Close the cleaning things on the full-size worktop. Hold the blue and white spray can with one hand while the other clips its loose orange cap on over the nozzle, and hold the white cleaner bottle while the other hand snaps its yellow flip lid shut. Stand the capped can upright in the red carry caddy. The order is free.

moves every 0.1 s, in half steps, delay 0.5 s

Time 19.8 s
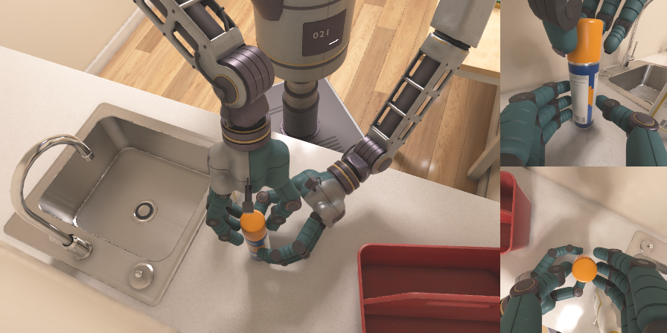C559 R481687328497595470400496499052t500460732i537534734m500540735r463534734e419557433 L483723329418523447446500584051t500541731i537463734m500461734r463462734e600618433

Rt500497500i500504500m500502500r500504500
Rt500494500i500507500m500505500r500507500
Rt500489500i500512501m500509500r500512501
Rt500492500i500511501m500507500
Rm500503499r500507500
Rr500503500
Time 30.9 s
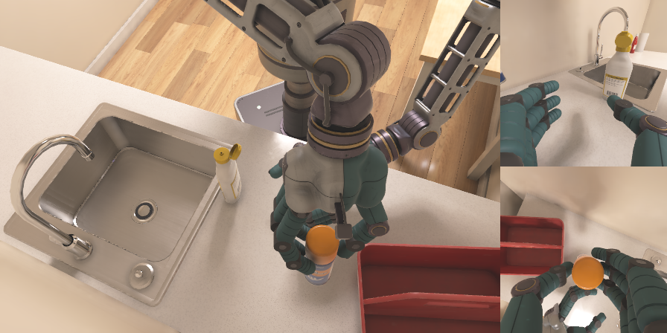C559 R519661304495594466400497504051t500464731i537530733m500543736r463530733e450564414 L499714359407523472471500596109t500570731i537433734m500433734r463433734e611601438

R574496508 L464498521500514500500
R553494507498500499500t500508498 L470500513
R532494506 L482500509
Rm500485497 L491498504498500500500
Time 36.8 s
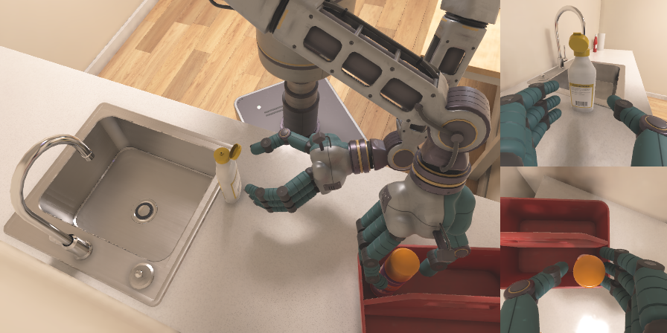C559 R556696305494593464400496507077t500449732i537548734m500554734r463548734e476583401 L483714372403523501502501600109t500570731i537433734m500433734r463433734e596604433

R499410502e502474510 L476500502
R497400505e502474510 L472502503
R486406512500498502500e491472513 L469502501502498500500
R474418521500496502500 L467504500
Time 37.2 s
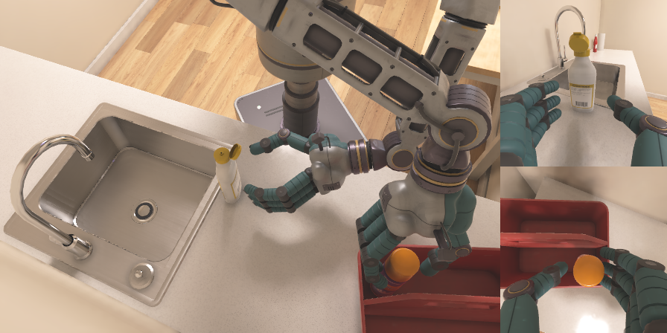C559 R556694305494593464400496507073t500448732i537548734m500550734r463549734e476582402 L482714372403523502502501600109t500570731i537433734m500433734r463433734e596605433

R453440534502494500500 L466504502
R439456546502492500500 L466506504
R423476556502490500500 L472504503
R415490564504488499500e409466539 L478500501
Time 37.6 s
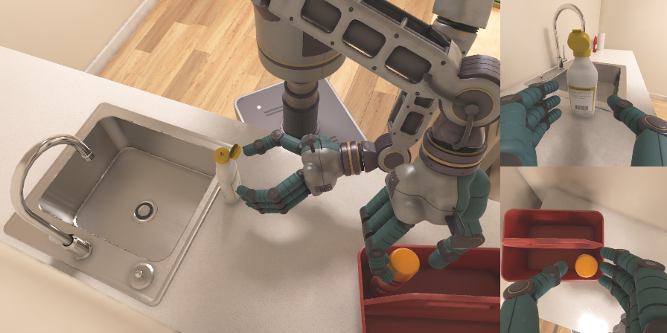C559 R556676305494593464400496507073t500448732i537548734m500550734r463549734e474573406 L476715372403523502502500600109t500570731i537433734m500433734r463433734e592607432

R408496568504488499500e404470544 L484500502
R406498569506488499500e407470550 L486500503
R408498568506488501500e416468554 L491498504
R406498569506488501500e422470558 L495496503
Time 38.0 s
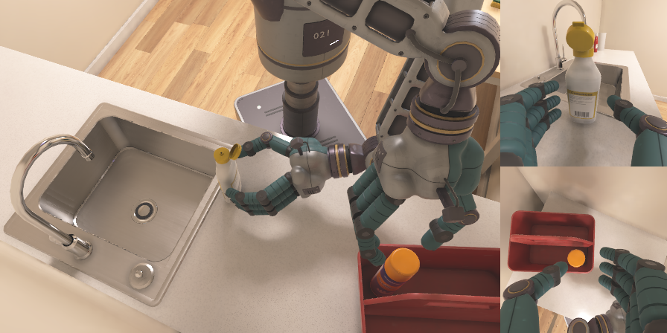C559 R548665310495593463400496503073t500448732i537548734m500550734r463549734e464564411 L469717372403523502502499600109t500570731i537433734m500433734r463433734e589609431

R408496568506488501500e425470564
R406498569506488499500e430472567
R408496568506488499500e435470572
R406498569506486501500e442472574
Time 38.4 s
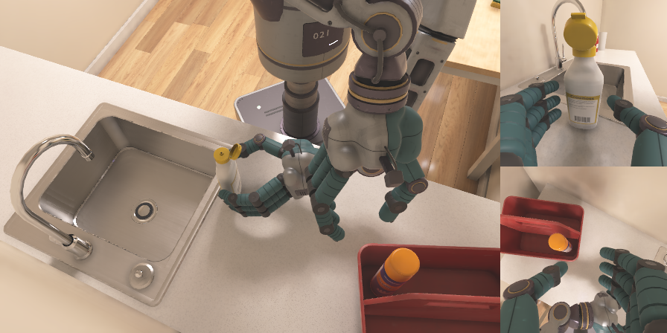C559 R527664325500593463400497493073t500448732i537548734m500550734r463549734e440552425 L465718372403523502502499600109t500570731i537433734m500433734r463433734e586610431

R408498568506486501500e450472574
R409500566506488501500e457474575
R411504565506490499500e464474573
R413508565504488499500e485466574
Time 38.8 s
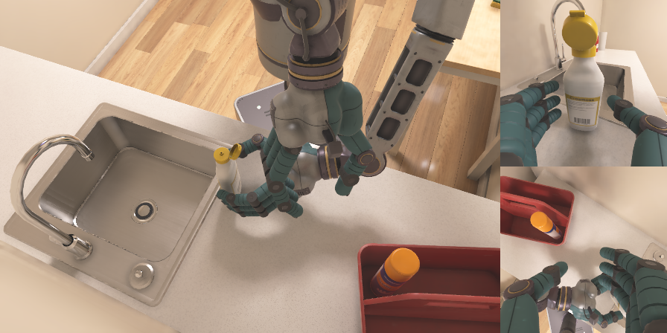C559 R509664338504593464401498483073t500448732i537548734m500550734r463549734e425543442 L464718372403523502501499600109t500570731i537433734m500433734r463433734e586610431

R420512559504490501500e495468563
R432514552504492501500
R450512539504494501500
R464510528504494501500
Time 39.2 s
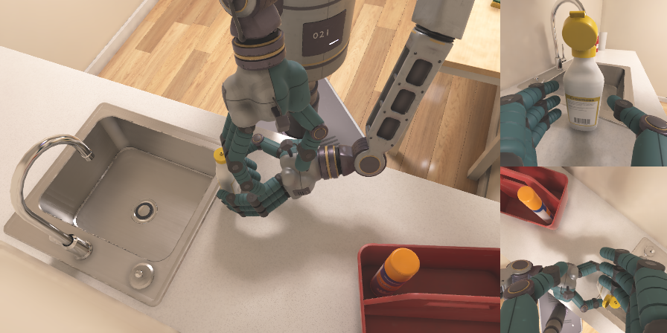C559 R491665351508594466403499474073t500448732i537548734m500550734r463549734e417535460 L464718372403523502501499600109t500570731i537433734m500433734r463433734e586611431

R480506517
hold
hold
hold
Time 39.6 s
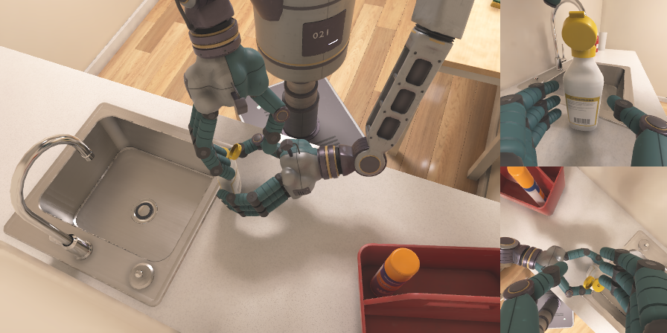C559 R476668361511594467406500467073t500448732i537548734m500550734r463549734e417528474 L465718372403523501501499600109t500570731i537433734m500433734r463433734e586611431

hold
R497500505t500495500i500505500m500504500r500504500 L503496503498500500500t500495500i500505500m500505500r500505500
R495508503498500500500t500492500i500508500m500507500r500507500 L505496503t500489500i500510500m500510500r500510500
R491520504 Lt500487500i500512500m500512500r500512500
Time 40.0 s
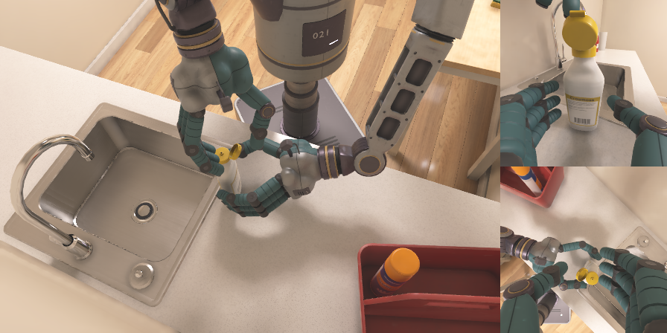C559 R472669364512594469406500465073t500448732i537548734m500550734r463549734e416528475 L464718372403523501501499600109t500570731i537433734m500433734r463433734e586610431

R489530505 Lt500488500i500512500m500512500r500512500
R487534505 Lt500489500i500512500m500512500r500512500
R487532505e478526479 L500496502t500489500i500512500m500512500r500511500
R485524506 Lt500499500i500500501m500501500r500500501
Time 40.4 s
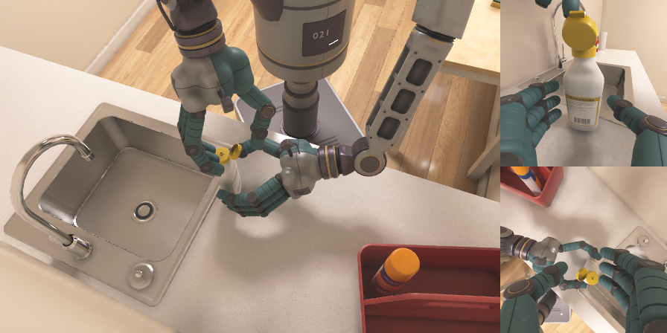C559 R471670364511594469406500465077t500446732i537551734m500551734r463551734e416528474 L465718372403523501501500600105t500568731i537435734m500435734r463435734e587610431

R480518509 Lt500494499i500501500m500501500r500499500
R474506511 Lt500486497i500504499m500505499r500503499
R469496510 Lt500482496i500508498m500508498r500507498
R467482508 Lm500509498
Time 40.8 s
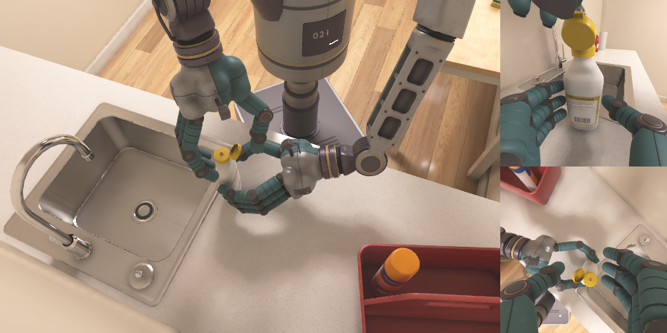C559 R469677364512594469406500465087t500441732i537556734m500556734r463556734e413531471 L465718372403523501501500600076t500554731i537450734m500449734r463450734e587610431

R467474508 Lt500481497i500512498m500513498r500510499
R463472509 Lt500481496
R459474510e485502524
R453482511e479508522
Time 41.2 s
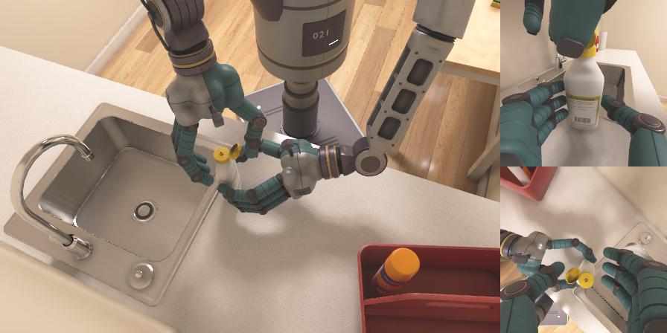C559 R464681365511594468406500465087t500441732i537556734m500556734r463556734e411532473 L465718372403523501501500600074t500551731i537450735m500449735r463450734e587610431

R451492510e475512514
R454500505
R461504501
R476510502
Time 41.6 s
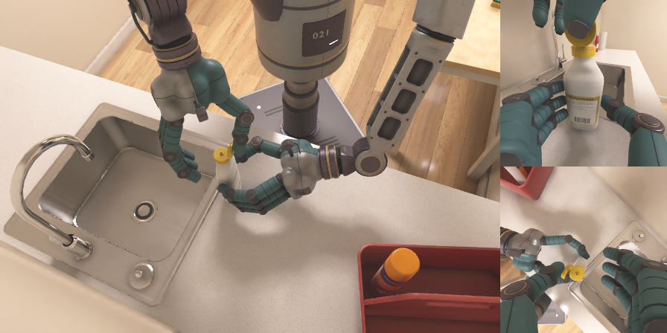C559 R457677366511594468406500465087t500441732i537556734m500556734r463556734e411529479 L465718372403523501501500600073t500551731i537450735m500450735r463451734e586611431

R488512503
R497512505
R497514505
R497516505
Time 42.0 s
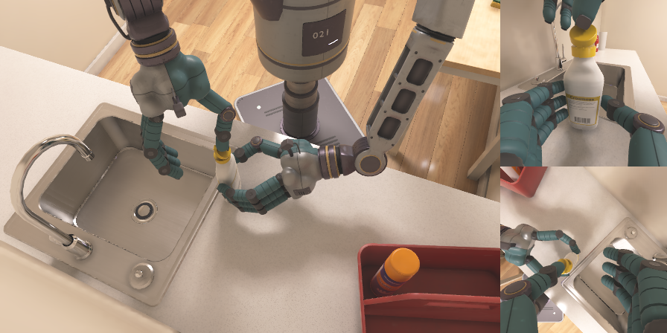C559 R448676367512594468406500465087t500441732i537556734m500556734r463556734e409530482 L465718372403523501501500600073t500551731i537451735m500450735r463451735e586610431

R497518505
hold
hold
hold
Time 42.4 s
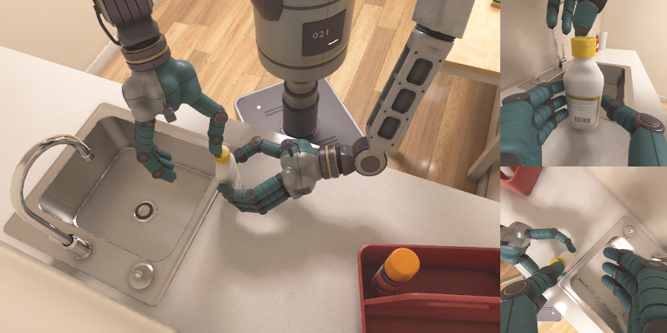C559 R445678367513594469406501465087t500441732i537556734m500556734r463556734e405533482 L465718372403523501501500600073t500551731i537450735m500450735r463451735e586610431

hold
R499512504498502509500
R499510504t500498501 Lt500491498i500506499m500506499r500505499
R497504505t500498502 Lt500499500i500500501m500501500r500501500
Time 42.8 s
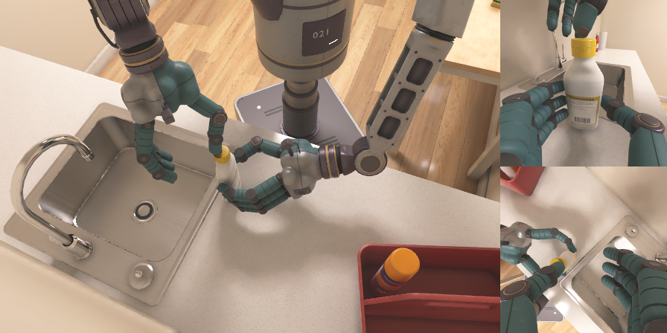C559 R445679367515594469407503464087t500441731i537556734m500556734r463556734e403535482 L465718372403523501501500600073t500551731i537450735m500450735r463451735e586611431

R497498505 Lt500501500i500499500m500499500r500499500
R499488504 Lt500501500i500498500m500498500r500498500
R501478504 Lt500501500i500498500m500498500r500497500
R501464504e518482508 Lt500502500i500497500m500497500r500497500
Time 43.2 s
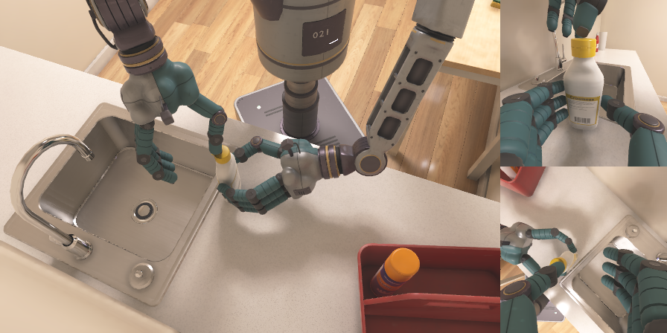C559 R445679367516594470407504465087t500441731i537556734m500556734r463556734e403535482 L465718372403523501501500600073t500551731i537450735m500450735r463451735e586611431

R499454504t500501499e512486514 Lt500509500i500492500m500492500r500491500
R497452503 Lt500516500i500487500m500487500r500487500
R494454501 L505496503t500515500i500487500m500488500r500486500
R494454501 L513494503r500491500
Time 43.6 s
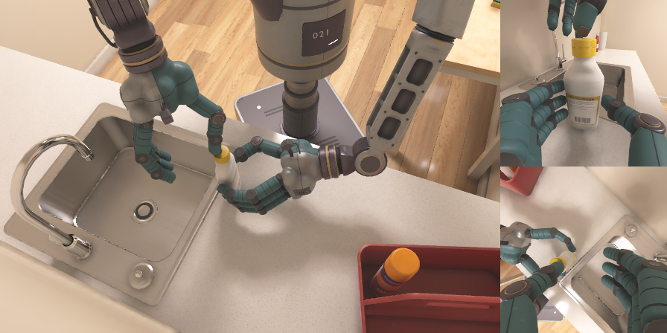C559 R444677366513594469406502465089t500439733i537556734m500556734r463556734e406532482 L465718372403523501501500600078t500554732i537448735m500448735r463449735e587611431

R494454501 L527490502t500504501
R496450501e499498513 L544486502t500501501
R494452501 L560482502
R494454501 L570476501e533482508
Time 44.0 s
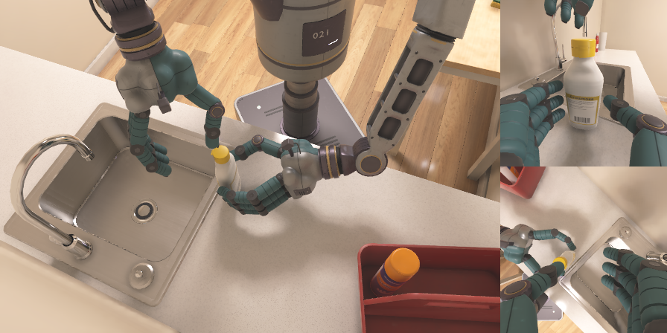C559 R444669366511594468406500465088t500440732i537556734m500556734r463556734e410528486 L465718372403523501501500600102t500566732i537437735m500436735r463437735e587611431

R494458501 L575470502e531478509
R494462501 L572468501e529478509
R497470503 L560470502e522484507
R499478502 L544474502
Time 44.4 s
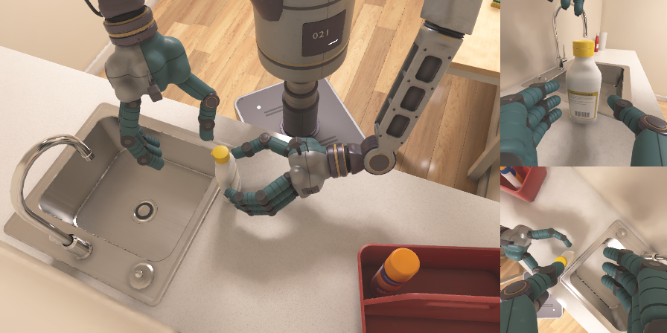C559 R443660366511594468406500465088t500440732i537556734m500556734r463556734e412525490 L473716372403523501501500600108t500570732i537433735m500433735r463433735e592608432

R499484502 L528484503
hold
hold
hold
